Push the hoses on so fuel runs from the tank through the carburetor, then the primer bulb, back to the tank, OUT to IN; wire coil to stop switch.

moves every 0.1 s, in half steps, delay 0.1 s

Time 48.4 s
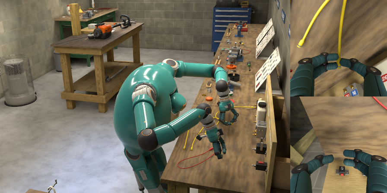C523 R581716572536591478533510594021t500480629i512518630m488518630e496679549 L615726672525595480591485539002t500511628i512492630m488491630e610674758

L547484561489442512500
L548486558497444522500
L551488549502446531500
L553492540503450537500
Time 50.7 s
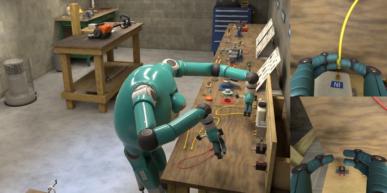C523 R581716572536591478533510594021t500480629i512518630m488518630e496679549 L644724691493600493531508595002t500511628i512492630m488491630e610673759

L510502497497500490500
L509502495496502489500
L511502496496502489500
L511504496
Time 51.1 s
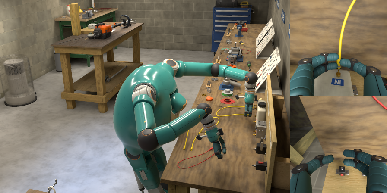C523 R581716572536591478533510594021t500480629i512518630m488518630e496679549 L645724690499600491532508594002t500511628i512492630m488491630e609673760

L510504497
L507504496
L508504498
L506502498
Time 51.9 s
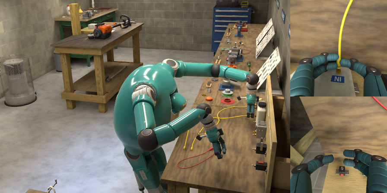C523 R581716572536591478533510594021t500480629i512518630m488518630e496679549 L649725689501600491532509594002t500511628i512492630m488491630e610673759

L508500498
L510500497
L513500496499500498500
L515500495
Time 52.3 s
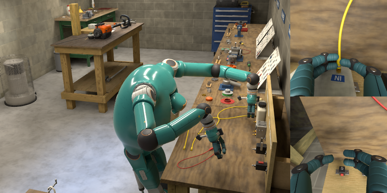C523 R581716572536591478533510594021t500480629i512518630m488518630e496679549 L649725689501600491533508594002t500511628i512492630m488491630e610673758

L516500497
L518500496
L522500495t500487492i500511494m500512494
L523500495
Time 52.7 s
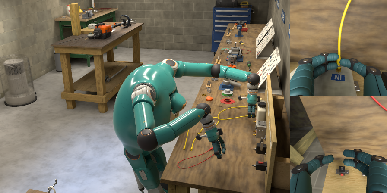C523 R580716572536591478533510594021t500480629i512518630m488518630e496679549 L650725689501600491533508594002t500511628i512492630m488491630e610673757

L523500495
hold
hold
hold
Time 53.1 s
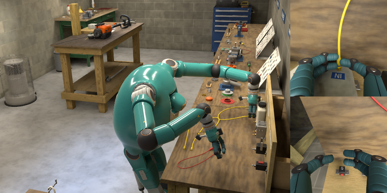C523 R580716572536591478533510594021t500480629i512518630m488518630e496679549 L651725688501600491533508594002t500511629i512492631m488492630e610673756

hold
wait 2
L511500496
L508500498
L504502499
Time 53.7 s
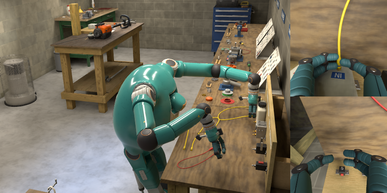C523 R580716572536591478533510594021t500480629i512518630m488518630e496679549 L651725688501600491533508594002t500511629i512492631m488492630e610673756

L500502500
hold
hold
hold
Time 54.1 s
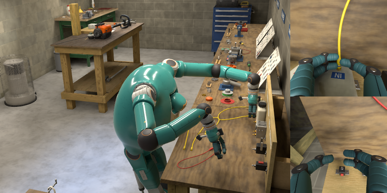C523 R581716572536591478533510594021t500480629i512518630m488518630e496679549 L651725688502600490533509594002t500511629i512492631m488492630e610673757

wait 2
Lt500488492i500510494m500510494
Lt500496496i500502497m500502497
Lt500505500i500493500m500493500
Lt500508501i500489500m500490500
Lt500509502i500489501m500490501
L500500500i500494500m500495500
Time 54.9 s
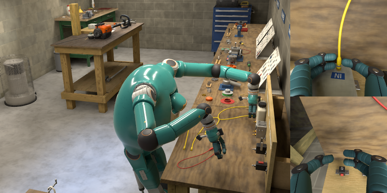C523 R581716572536591478533510594021t500480629i512518630m488518630e496679549 L651725688502600490533509594015t500517629i512485630m488484630e610673757

Lt500502500i500498500m500499500
hold
Lt500499500
hold
L501500502
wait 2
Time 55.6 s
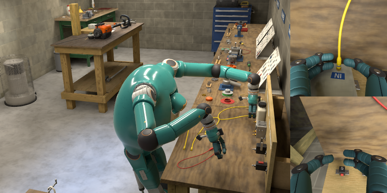C523 R581716572536591478533510594021t500480629i512518630m488518630e496679549 L651725689502600490533508594021t500520630i512481630m488482630e610673757

L502500499
hold
hold
hold
L499488503
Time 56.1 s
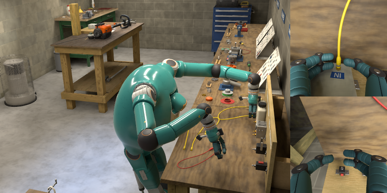C523 R581716572536591478533510594021t500480629i512518630m488518630e496679549 L651725689502600490533509594021t500520630i512481630m488482630e610673757

L493474504e499480511
L472464511499504496500
L451464518498510488500
L439478520498522473500
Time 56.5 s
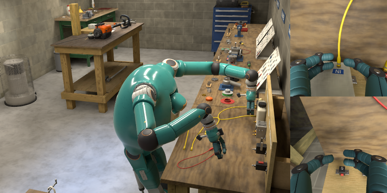C523 R581716572536591478533510594021t500480629i512518630m488518630e496678549 L647719690504599490535508593021t500520630i512481630m488482630e610670760

L435490515496536461500
L429498502499544458500
L427500488502548461500
L425504476503552465500
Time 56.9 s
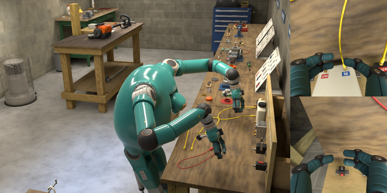C523 R581716572536591478533510594021t500480629i512518630m488518630e496679549 L633717692529594484560496580021t500520630i512481630m488482630e605669775

L426508465505554469500
L424510459509556476500
L424508453514558485500
L427508450519558494500
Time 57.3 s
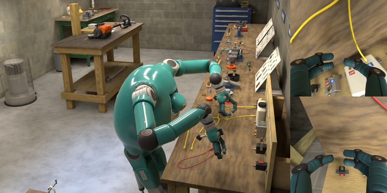C523 R581716572536591478533510594021t500480629i512518630m488518630e496679549 L616718684540588473584477548021t500520630i512481630m488482630e605670775

L431510449521558501500
L434516452526556510500
L440522458530552515500
L450528462532550521500
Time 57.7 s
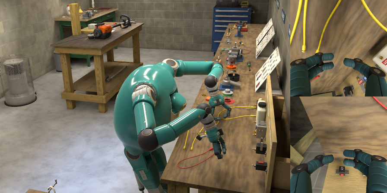C523 R581716572536591478533510594021t500480629i512518630m488518630e496679549 L601721674526593476597474504021t500520630i512481630m488482630e609670762

L455532464533546525500
L463534470533540523500
L472534478530534522500
L480530483517522513500
